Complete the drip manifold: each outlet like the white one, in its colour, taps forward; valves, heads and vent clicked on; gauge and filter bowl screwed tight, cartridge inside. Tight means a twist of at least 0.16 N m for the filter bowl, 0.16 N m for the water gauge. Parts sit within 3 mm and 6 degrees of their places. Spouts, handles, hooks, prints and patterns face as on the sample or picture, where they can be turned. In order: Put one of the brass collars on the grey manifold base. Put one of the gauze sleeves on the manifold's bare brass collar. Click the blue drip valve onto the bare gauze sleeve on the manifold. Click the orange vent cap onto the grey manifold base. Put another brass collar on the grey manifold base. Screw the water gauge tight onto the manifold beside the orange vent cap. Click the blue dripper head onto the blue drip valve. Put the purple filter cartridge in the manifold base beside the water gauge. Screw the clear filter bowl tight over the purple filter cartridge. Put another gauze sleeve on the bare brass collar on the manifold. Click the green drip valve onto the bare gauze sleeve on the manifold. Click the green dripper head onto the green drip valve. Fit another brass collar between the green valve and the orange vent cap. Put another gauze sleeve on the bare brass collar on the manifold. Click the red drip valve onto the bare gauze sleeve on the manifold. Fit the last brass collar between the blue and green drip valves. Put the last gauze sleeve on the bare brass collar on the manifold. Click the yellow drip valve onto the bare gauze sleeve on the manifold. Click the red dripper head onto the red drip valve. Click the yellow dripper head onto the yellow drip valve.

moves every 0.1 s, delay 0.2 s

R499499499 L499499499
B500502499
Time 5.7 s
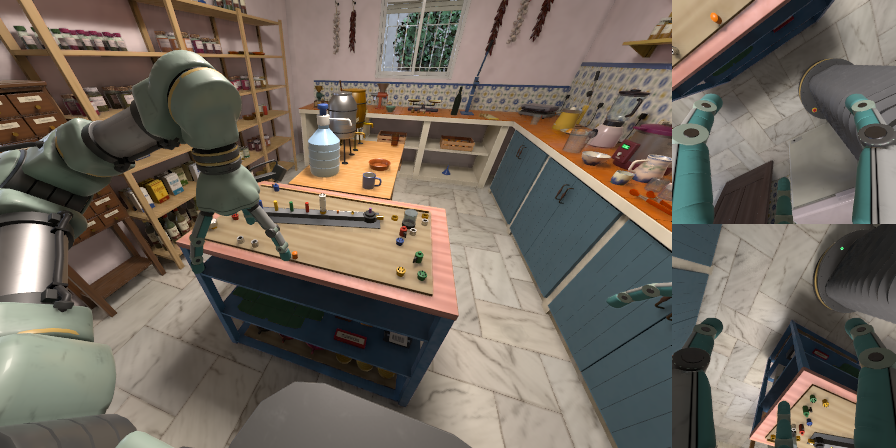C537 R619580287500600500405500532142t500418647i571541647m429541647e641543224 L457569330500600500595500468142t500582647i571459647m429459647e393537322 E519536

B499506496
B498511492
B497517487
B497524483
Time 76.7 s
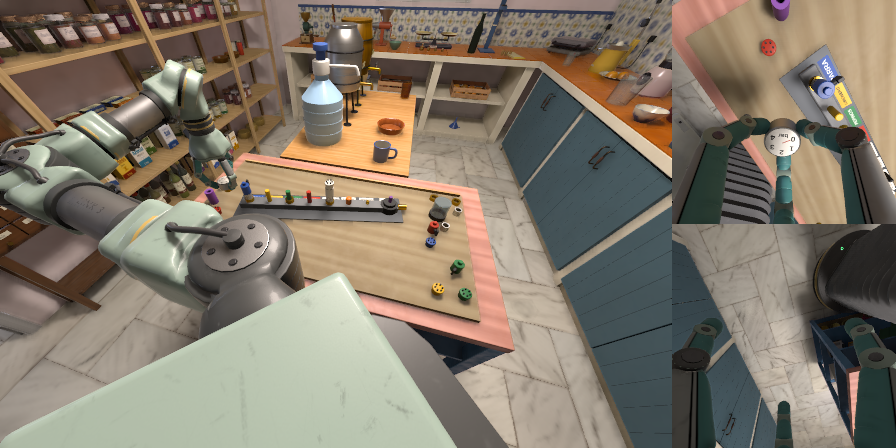C549 R627576194500600500452500588142t500418647i571541647m429541647e601539132 L427598382500600501519500598034t500524646i523487646m479487646e395552323 E561548

L564498509500515499500e527503542
L564498509500515499500e530503543
L563498509500515499500e534501543
L563497508500515499500e537500543
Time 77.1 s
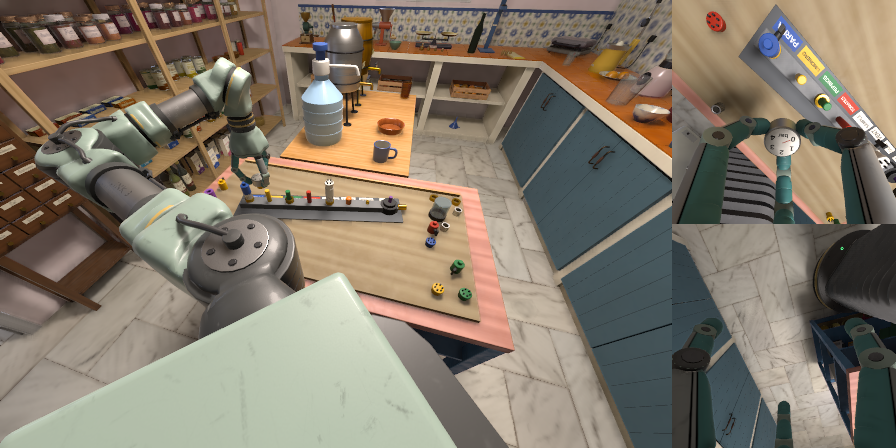C549 R627576194500600500452500588142t500418647i571541647m429541647e601539132 L450598385500600500537500593034t500524646i523487646m479487646e404552337 E561548

L564498508500515500500e542499542
L564497509500515500500e545498541
L564498509500515500500
L564498509500515499500
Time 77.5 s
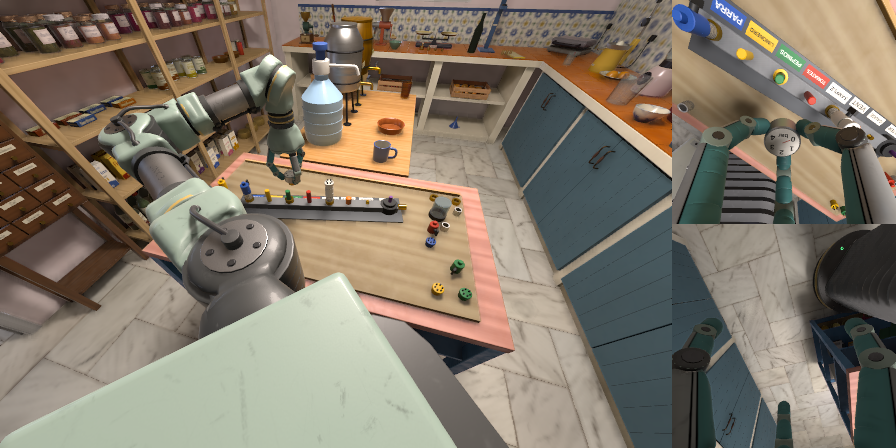C549 R627576194500600500452500588142t500418647i571541647m429541647e601539132 L473597388500600500554500584034t500524646i523487646m479487646e418552352 E561548

L564498508500515499500
L564498508500515499500
L564499508501515500500
L563502509501515500500
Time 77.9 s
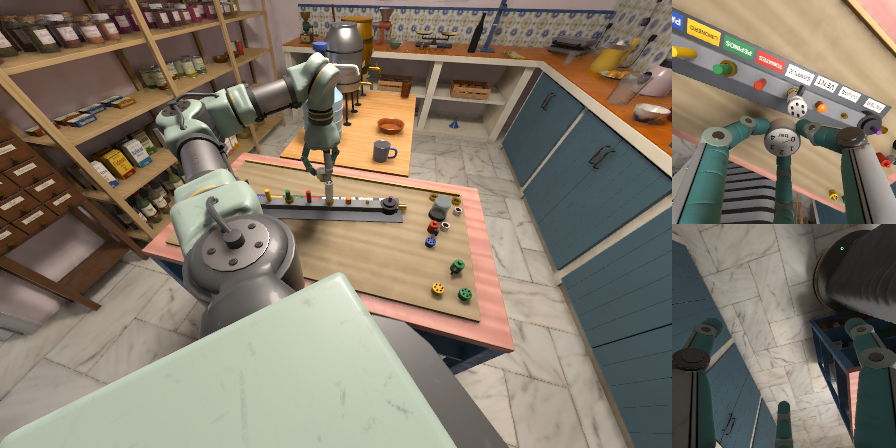C549 R626576194500600500452500588142t500418647i571541647m429541647e601539132 L496597392500600499568500573034t500524646i523487646m479487646e436551364 E561548

L560511508501515500500
L555521507500513499500
L539529505500509499500
L522533502500505499500
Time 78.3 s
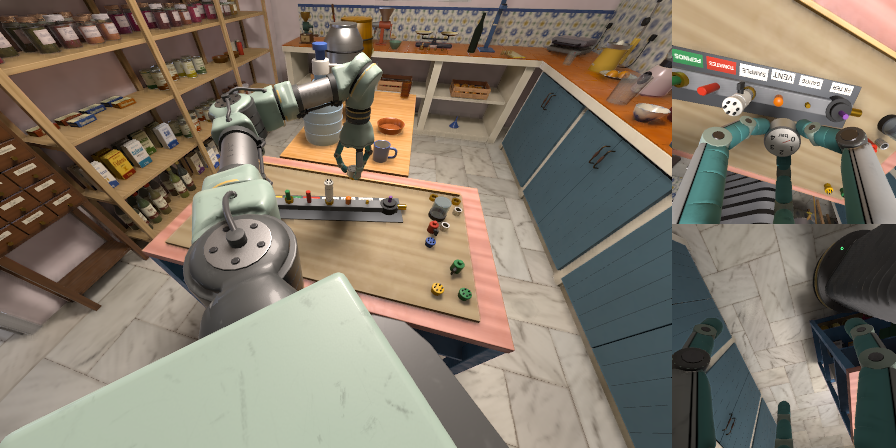C549 R626576194500600500452500588142t500418647i571541647m429541647e600539132 L518600395500600500581500559034t500524646i523487646m479487646e455552371 E561548

L507531497
L501525492
L499515492
Lt500488495i484509492m514508494
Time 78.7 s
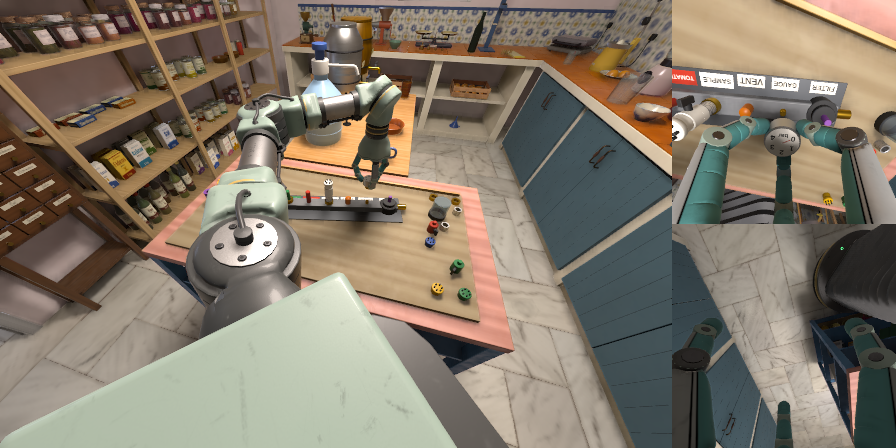C549 R626576193500600500452500588142t500418647i571541647m429541647e600539131 L526611395500600499584500554034t500524646i523487646m479487646e459556372 E561548

hold
hold
hold
L499505500500501500500e503499501
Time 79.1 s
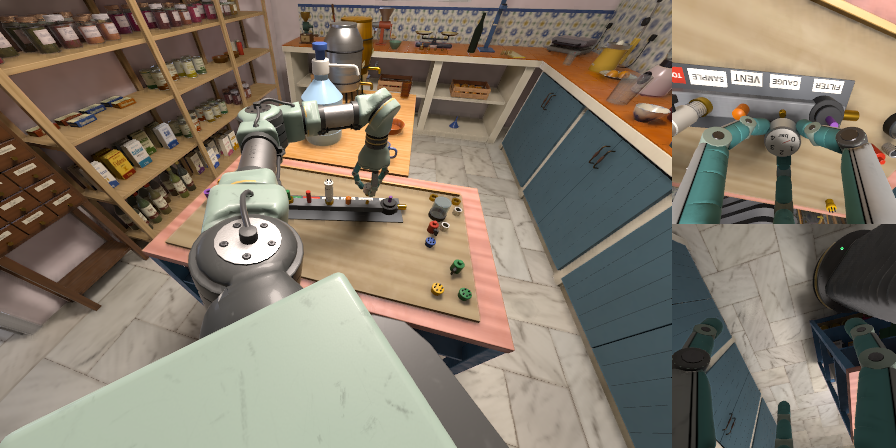C549 R626576194500600500452500588142t500418647i571541647m429541647e600539132 L526614394500600500584500554034t500524646i523487646m478487646e459557372 E561548

L499512500
L499518500
L499518499
L499516499
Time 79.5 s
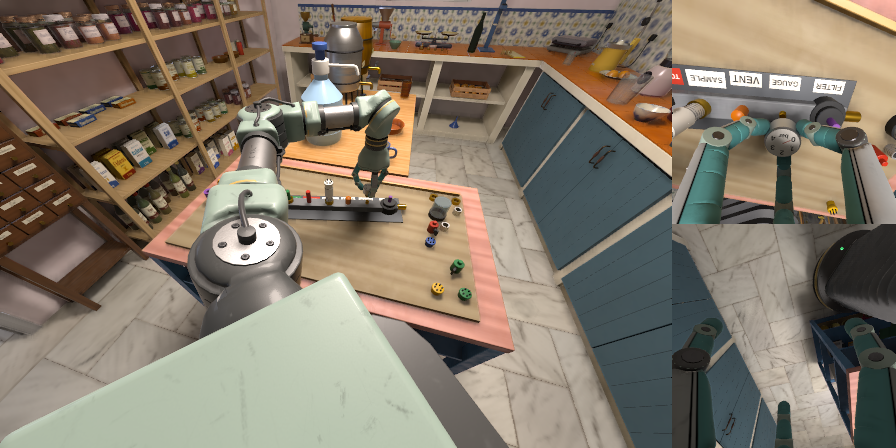C549 R626576194500600500452500588142t500418647i571541647m429541647e600539132 L526617394500600500585500553034t500524646i523487646m478487646e459557372 E561548

L500511499
L500508499
L500505499
hold
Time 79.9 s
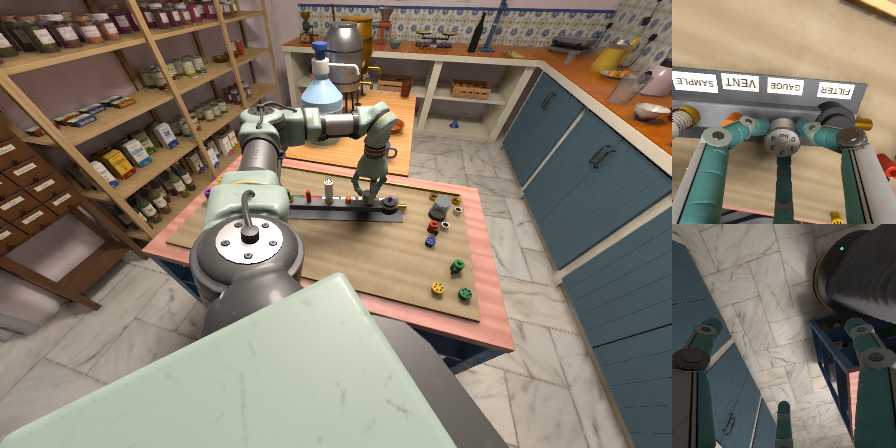C549 R626576194500600500452500588142t500418647i571541647m429541647e600539132 L526623394500600500585500553034t500524646i523487646m478487646e460558371 E561548

hold
hold
hold
L499500498500525500500
